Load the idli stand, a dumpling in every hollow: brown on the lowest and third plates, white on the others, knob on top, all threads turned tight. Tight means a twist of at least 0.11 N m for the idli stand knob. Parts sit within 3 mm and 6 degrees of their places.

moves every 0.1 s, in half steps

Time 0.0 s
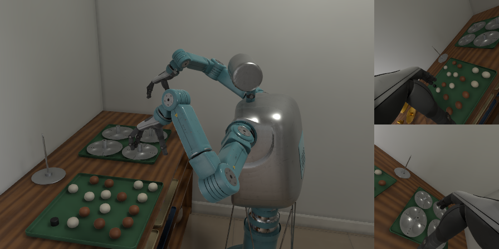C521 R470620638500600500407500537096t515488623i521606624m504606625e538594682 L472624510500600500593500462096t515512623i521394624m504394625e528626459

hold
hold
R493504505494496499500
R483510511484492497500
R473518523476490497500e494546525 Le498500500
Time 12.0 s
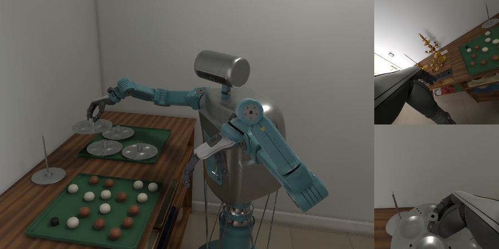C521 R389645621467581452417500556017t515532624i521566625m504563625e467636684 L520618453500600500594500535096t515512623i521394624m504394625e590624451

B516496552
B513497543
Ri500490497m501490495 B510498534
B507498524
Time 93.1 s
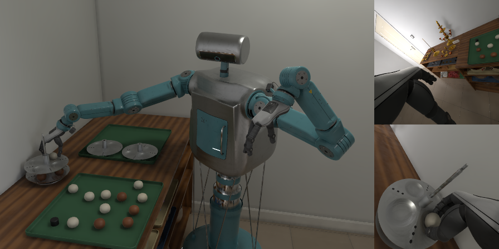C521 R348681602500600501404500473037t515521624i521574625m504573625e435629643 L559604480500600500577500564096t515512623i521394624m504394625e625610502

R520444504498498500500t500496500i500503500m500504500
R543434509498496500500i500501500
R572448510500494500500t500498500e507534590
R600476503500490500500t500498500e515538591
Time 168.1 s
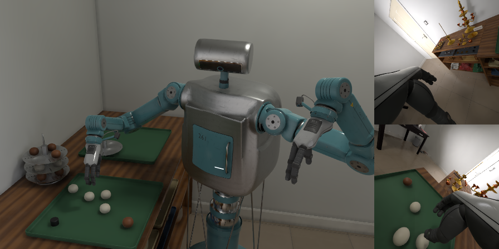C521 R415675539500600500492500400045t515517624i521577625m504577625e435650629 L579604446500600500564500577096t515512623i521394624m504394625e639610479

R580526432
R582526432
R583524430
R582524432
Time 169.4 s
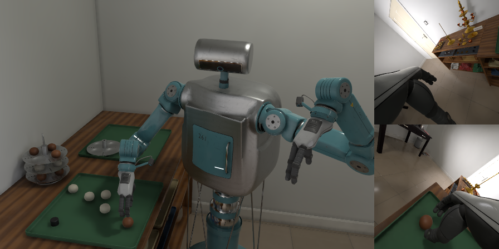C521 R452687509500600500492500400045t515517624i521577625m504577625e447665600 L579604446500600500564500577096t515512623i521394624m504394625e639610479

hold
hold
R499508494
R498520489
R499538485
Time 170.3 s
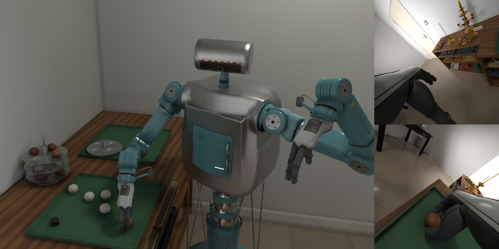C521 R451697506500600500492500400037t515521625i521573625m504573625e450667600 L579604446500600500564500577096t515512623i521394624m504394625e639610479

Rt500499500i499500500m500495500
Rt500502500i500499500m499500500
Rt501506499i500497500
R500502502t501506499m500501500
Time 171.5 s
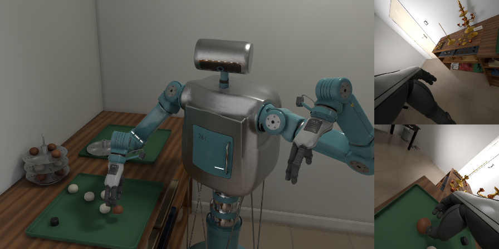C521 R437680515500600499475499403030t516525624i521569625m504571625e444662603 L579604446500600500564500577096t515512623i521394624m504394625e639610479

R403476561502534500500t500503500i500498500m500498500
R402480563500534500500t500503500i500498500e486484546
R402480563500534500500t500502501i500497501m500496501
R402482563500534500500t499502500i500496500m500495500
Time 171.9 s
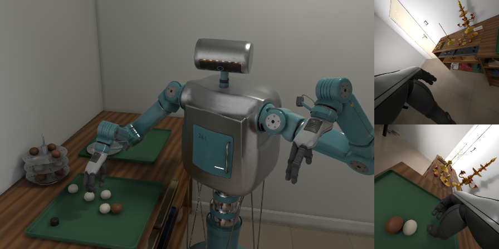C521 R419676527500600500455500411025t516528624i521567625m504569625e440659613 L579604446500600500564500577096t515512623i521394624m504394625e639610479

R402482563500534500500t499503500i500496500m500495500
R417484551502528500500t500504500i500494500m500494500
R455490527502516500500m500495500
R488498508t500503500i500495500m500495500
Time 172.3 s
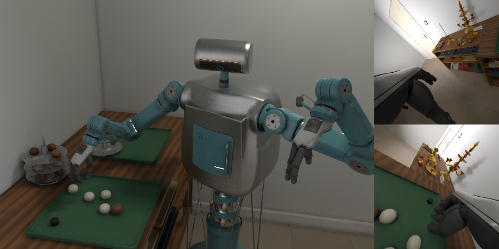C521 R403673537501600500438500421014t515532624i521561626m504561625e437655619 L579604446500600500564500577096t515512623i521394624m504394625e639610479

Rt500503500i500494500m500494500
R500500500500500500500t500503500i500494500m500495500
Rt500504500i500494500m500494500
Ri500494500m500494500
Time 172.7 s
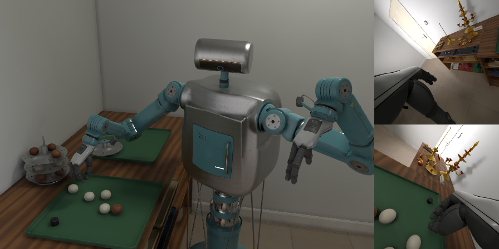C521 R403673537501600500438500421005t515535624i521555626m504556626e437655619 L579604446500600500564500577096t515512623i521394624m504394625e639610479

Rt500504501m500494500
R504502499500498500500t500496500i500508499m500507499
R517506496500496500500t500490500i500515500m500515500
R537514490500490500500t500484500i500518501m500520500
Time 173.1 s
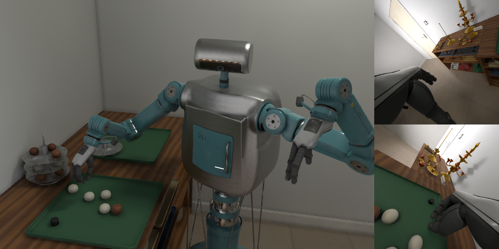C521 R405673536500600500440500420015t515531624i521562626m504562625e438655619 L579604446500600500564500577096t515512623i521394624m504394625e639610479

R563524483500484500500t500483500i500519500
R582534479500480500500m500512500
R593538475500476500500
R596538474500474500500
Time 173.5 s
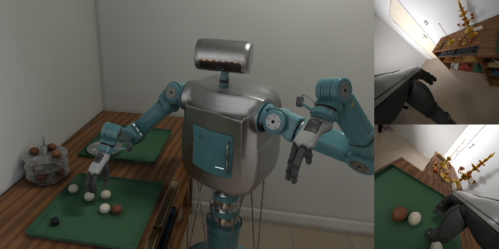C521 R420679533500600500451500413043t515518625i521576626m504575626e442660619 L579604446500600500564500577096t515512623i521394624m504394625e639610479

R593536475500476500500
R580532479500478500500
R558522486500484500500
R535514491500490500500
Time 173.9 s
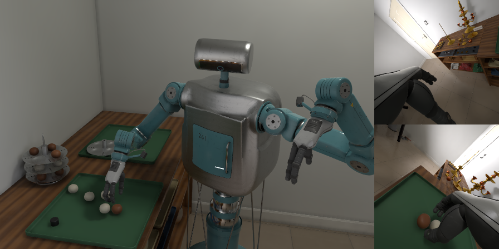C521 R438686528499600500466500406045t515517624i521577626m504577626e447664618 L579604446500600500564500577096t515512623i521394624m504394625e639610479

hold
R504502499
hold
hold
R500500500502498502500t500499500i500501500
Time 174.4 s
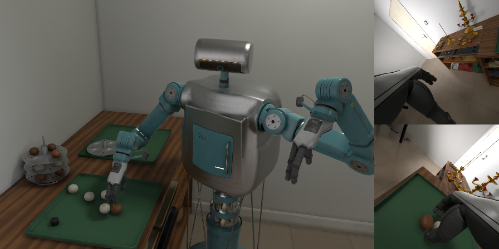C521 R439687528500600500467500406045t515517624i521577626m504577626e447665618 L579604446500600500564500577096t515512623i521394624m504394625e639610479

R500500500502494509500t500498500i500502500m500502500
R500502498504486517500
R503502497507482524500
R505502497508478528500
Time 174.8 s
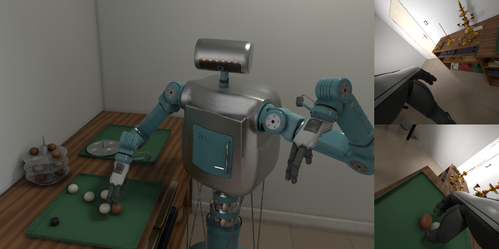C521 R439687527489599503475500403048t515515625i521578626m504579626e446664617 L579604446500600500564500577096t515512623i521394624m504394625e639610479

R505502497505478532500
R504502499503478531500
R504502499503478531500
R504502499503476531500
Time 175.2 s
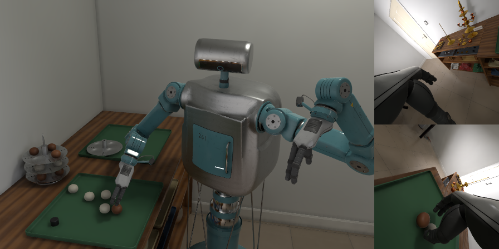C521 R439687527463593502493500400049t515515625i521579626m504579626e445663618 L579604446500600500564500577096t515512623i521394624m504394625e639610479

R504504499501476533500
R504504499499478533500
R504504501499478533500
R504504501497476530500
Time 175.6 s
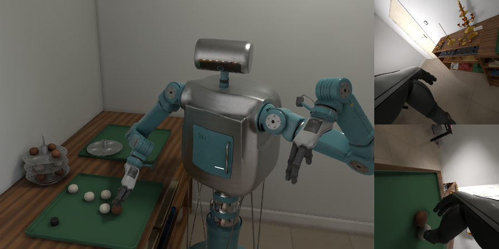C521 R439687527444583496507500400049t515515624i521579626m504579626e445662620 L579604446500600500564500577096t515512623i521394624m504394625e639610479

R504506501496476530500
R502504500495478532500
R502504500493478531500
R502506500491478531500
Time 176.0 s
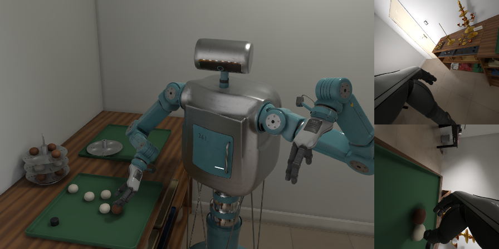C521 R439688526428566480526500403049t515515625i521579626m504579626e445661626 L579604446500600500564500577096t515512623i521394624m504394625e639610479

R502506502492480527500
R502504502493484521500
R502502500495490513500
R500502500
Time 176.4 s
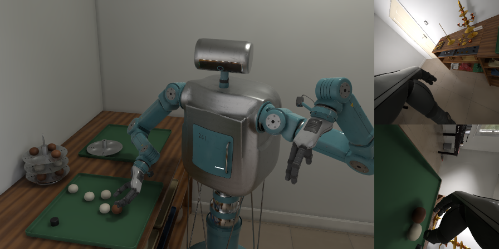C521 R439688526422555470536500407049t515515625i521579626m504579626e445659631 L579604446500600500564500577096t515512623i521394624m504394625e639610479

R500502500500498502500
hold
hold
hold
R500508500
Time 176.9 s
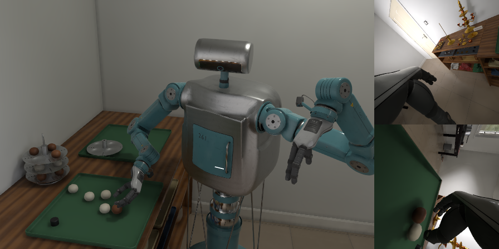C521 R439688526422554470536500407049t515515625i521579626m504579626e445659631 L579604446500600500564500577096t515512623i521394624m504394625e639610479

R500518500
R500534500
R500544498t500504500i500497500m500497500
R500540500t500506500i500494500m500495500
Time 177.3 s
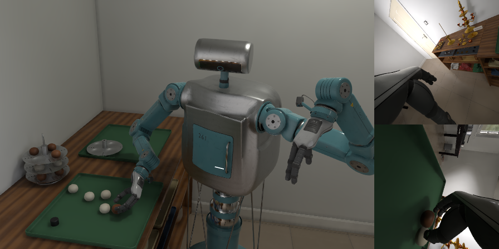C521 R439696526422554470536500407046t515516625i521577626m504578626e448661632 L579604446500600500564500577096t515512623i521394624m504394625e639610479

R500526500m500494500
R500512500t500505500i500494500m500494500
Rt500504500i500494500m500494500
Rt500499500i500499500m500494500
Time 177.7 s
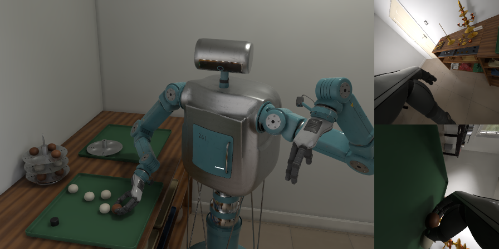C521 R439698526422554470536500407036t515520625i521572626m504571626e449662632 L579604446500600500564500577096t515512623i521394624m504394625e639610479

Rt500502499i500498499m500499499
Rt501507499i500496499
R498498500t501507499i500497499
R500484500
R500466498500502498500t500504500m501499500
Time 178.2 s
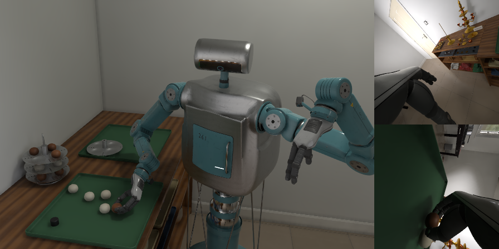C521 R439696526422555470536500407035t515521624i522572625m504571625e448662632 L579604446500600500564500577096t515512623i521394624m504394625e639610479

R499448496502506490500
R500440490506512483500
R503456486509516475500
R505478485509518469500t501505499i499496500m500498500
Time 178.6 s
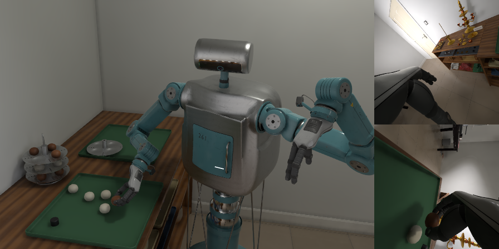C521 R439687524427564478529500404034t515521625i522571625m504571625e445661626 L579604446500600500564500577096t515512623i521394624m504394625e639610479

R503492484507520467500
R503496484507522467500
R503496484507522467500i500496499
R501496484505522466500e498504461
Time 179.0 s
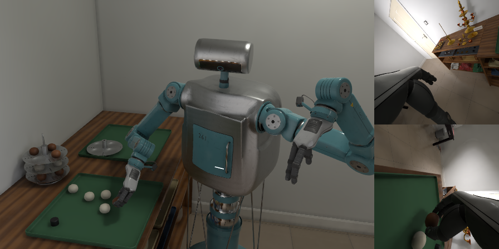C521 R441686521444583493512500401033t515522624i521571625m504570625e445663617 L579604446500600500564500577096t515512623i521394624m504394625e639610479

R501496484503520466500
R501496486501520466500t500505499
R501498486499522465500
R501498486499522465500m500498499
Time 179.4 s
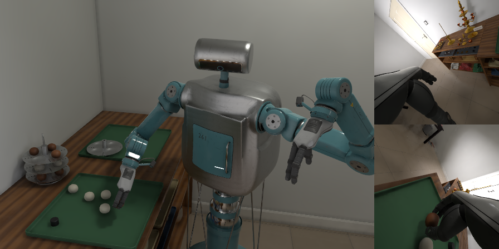C521 R442686519467594501496500400032t515523624i521570625m504570625e446664610 L579604446500600500564500577096t515512623i521394624m504394625e639610479

R501498488499520465500
R501496488497520467500
R501498488495522466500
R501498488493522466500
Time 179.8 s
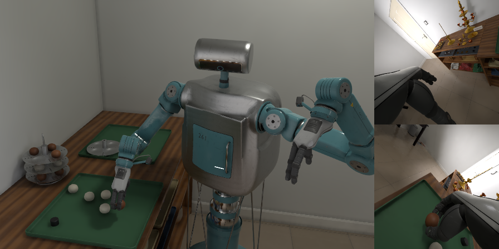C521 R443686516492600502481500402032t515523624i521570625m504570625e447665606 L579604446500600500564500577096t515512623i521394624m504394625e639610479

R501500488493522468500
R500500490491520467500
R500500490491520467500
R502500490488522469500
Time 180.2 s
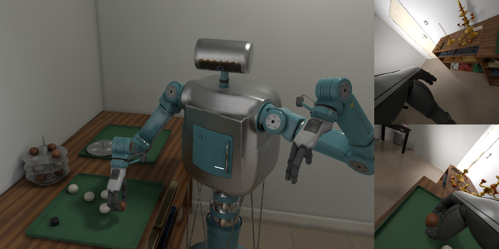C521 R444686513515599495467500406032t515523624i521570625m504570625e450667605 L579604446500600500564500577096t515512623i521394624m504394625e639610479

R502500490488522469500
R502500490486520468500
R500500490484520470500
R502502492484522470500
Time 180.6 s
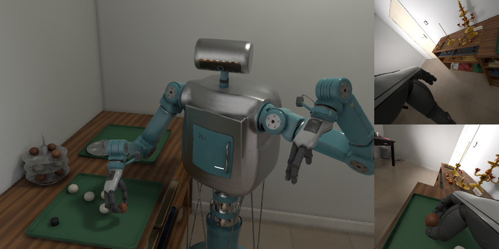C521 R445686511533593483455500411032t515523624i521570625m504570625e455670606 L579604446500600500564500577096t515512623i521394624m504394625e639610479

R504502493484522472500
R504502493482522471500
R504504491480520471500
R504504493479520473500
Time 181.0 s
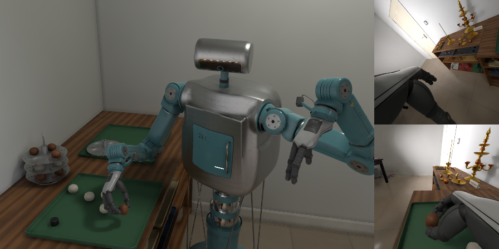C521 R446686509548581465441500419032t515523624i521570625m504570625e462674608 L579604446500600500564500577096t515512623i521394624m504394625e639610479

R504504493479522473500
R504502493479522475500
R506504491477522474500
R506504491475522476500e544514516
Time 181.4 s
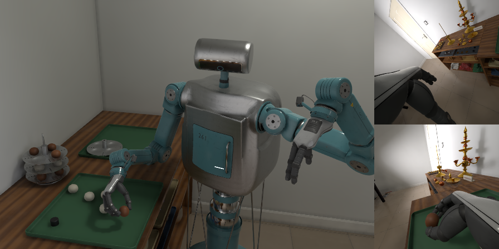C521 R448686506555561443428500431032t515523624i521570625m504570625e472678611 L579604446500600500564500577096t515512623i521394624m504394625e639610479

R508504492474520478500e534508522
R506506491474520478500e525504526
R508514492474520480500e525504524
R508524493475518482500e529506519
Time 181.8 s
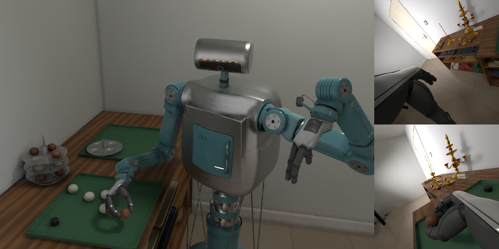C521 R449686504554543427420500440032t515523624i521570625m504570625e478679615 L579604446500600500564500577096t515512623i521394624m504394625e639610479

R505534495484514488500e522504511
R502536498493506494500e509500506
R500524500e502500502
R498508500500500500500
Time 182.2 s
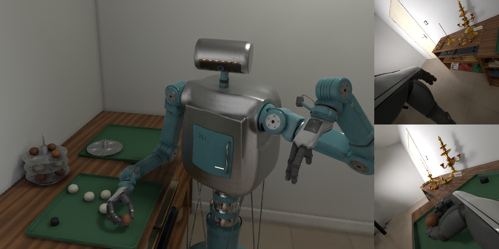C521 R449693503552534421416500445032t515523624i521570625m504570625e481680617 L579604446500600500564500577096t515512623i521394624m504394625e639610479

hold
hold
hold
R500508500
R500518500
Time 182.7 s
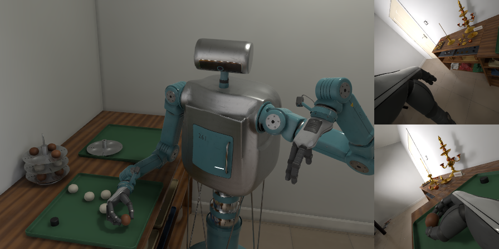C521 R449693503551534421416500445032t515523624i521570625m504570625e481680617 L579604446500600500564500577096t515512623i521394624m504394625e639610479

R500522500
R500520500t500503500m500499500
R502512500t500501500i500499500m500499500
Rt500499500i500501500m500501500
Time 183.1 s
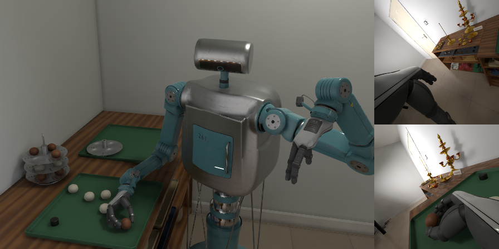C521 R449697503551534421416500445032t515522624i521570625m504570625e480679617 L579604446500600500564500577096t515512623i521394624m504394625e639610479

Rt500499500i500502500m500502500
Rt500498500i500502500m500503500
Rt500498500i500503500m500503500
Rt500495500i500505500m500505500
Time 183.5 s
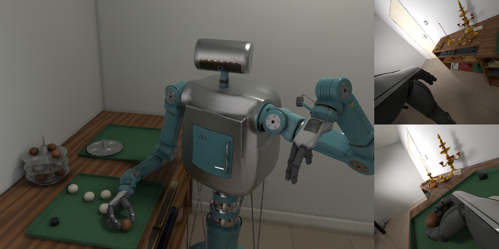C521 R449697503551534421416500445036t515521624i521572625m504572625e480679617 L579604446500600500564500577096t515512623i521394624m504394625e639610479

Rt500496500
R500498500m500503500
R500486500m500502500
R500470500
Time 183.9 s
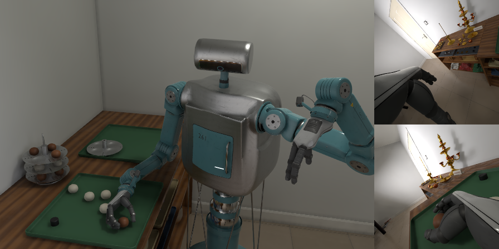C521 R449697503551534421416500445044t515517624i521577625m504576625e480680617 L579604446500600500564500577096t515512623i521394624m504394625e639610479

R500446500505496503500
R500432500510494508500
R500448500517490514500
R500478500525488518500
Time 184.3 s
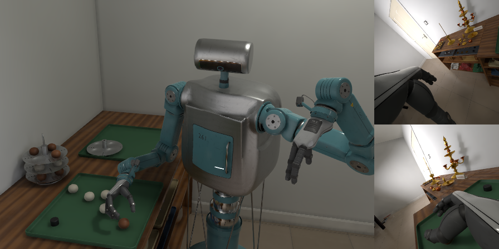C521 R449686503552540425418500443045t515517624i521577625m504577625e479679615 L579604446500600500564500577096t515512623i521394624m504394625e639610479

R500492502528486521500
R500496502528484522500
R500496502526484522500
R502496500526484522500
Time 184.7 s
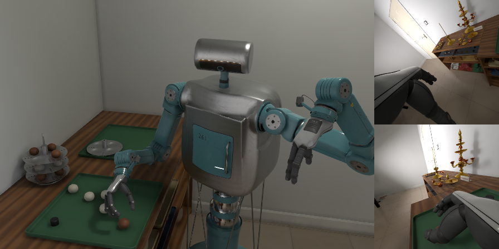C521 R449685504551564442425500434045t515517624i521577625m504577625e471678612 L579604446500600500564500577096t515512623i521394624m504394625e639610479

R502498500525486524500
R502498498523486526500
R502496500523484526500
R502496500523484526500
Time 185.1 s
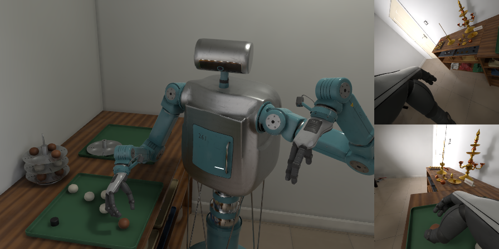C521 R450685505544579458431500427045t515517624i521577625m504577625e463675607 L579604446500600500564500577096t515512623i521394624m504394625e639610479

R504498501523484526500
R504498501523486527500
R502498500520486529500
R502498500520486529500
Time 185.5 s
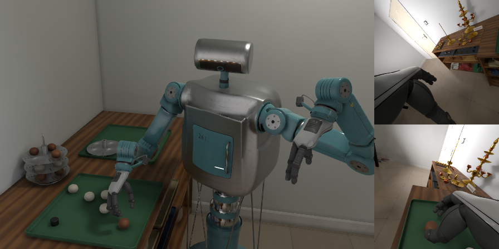C521 R450685506529593478441500419045t515517624i521577625m504577625e457671602 L579604446500600500564500577096t515512623i521394624m504394625e639610479

R504500501520484529500
R506500501518484529500
R506500501517486526500
R504500501515488526500
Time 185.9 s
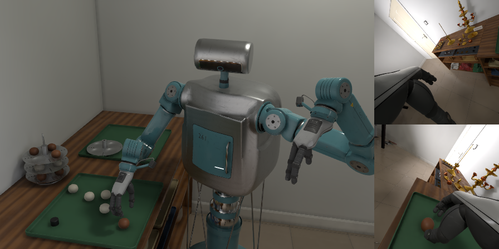C521 R450685507511599494450500413045t515517624i521577625m504577625e453668597 L579604446500600500564500577096t515512623i521394624m504394625e639610479

R504500501510490519500
R502500500508492512500
R502500500503496507500
hold
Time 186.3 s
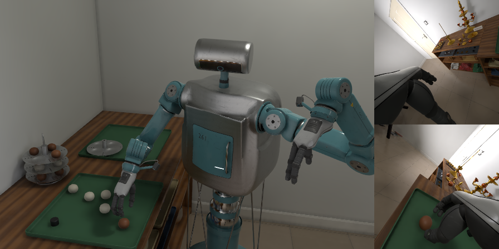C521 R450685507500600500455500411045t515517624i521577625m504577625e452667595 L579604446500600500564500577096t515512623i521394624m504394625e639610479

R500500500500500500500
hold
hold
R497510495
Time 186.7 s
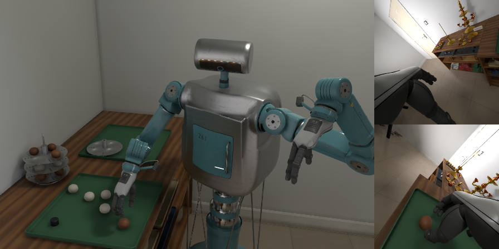C521 R450685507500600500455500411045t515517624i521577625m504577625e452667595 L579604446500600500564500577096t515512623i521394624m504394625e639610479

R494524490
R492544488
R492556488t500503500i500497500m500497500
R493550492t500506500i500495500m500495500
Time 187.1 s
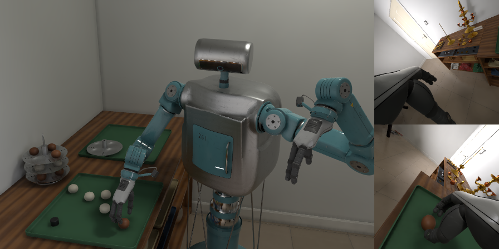C521 R448693505500600500455500411045t515517624i521576625m504577625e454668595 L579604446500600500564500577096t515512623i521394624m504394625e639610479

R497536497
R500518500t500505500i500495500m500495500
Rt500499500i499500500m500495500
Rt500501500i500499500m500501500
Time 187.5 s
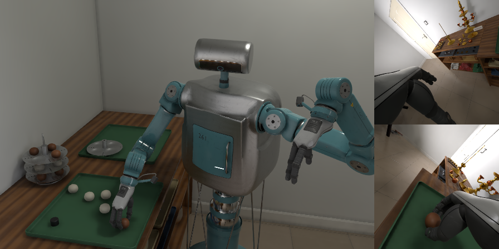C521 R448698504500600500455500411037t515520625i521573625m504571625e455669596 L579604446500600500564500577096t515512623i521394624m504394625e639610479

Rt501505499i500497499m500500499
Rt501507499m500501500
R500498500m500498500
R500484500i500497500
R498466502t500503500
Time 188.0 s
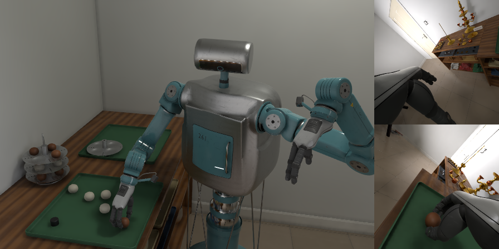C521 R448697505500600500455500411035t515522624i521572625m504572625e454669596 L579604446500600500564500577096t515512623i521394624m504394625e639610479

R483440511500504500500
R465422521500510500500
R440430538500516500500
R421448552500520500500t500505499m500498499
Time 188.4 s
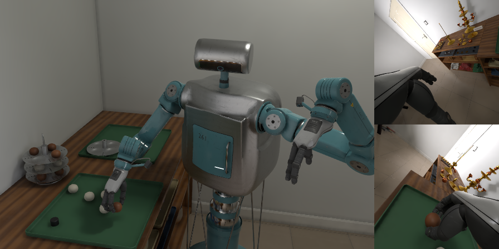C521 R439682510500600499448500415034t515522625i521571625m504571625e450666596 L579604446500600500564500577096t515512623i521394624m504394625e639610479

R409466562502522500500
R406474563502522500500
R406480563500524500500
R406480563500524500500i500496499
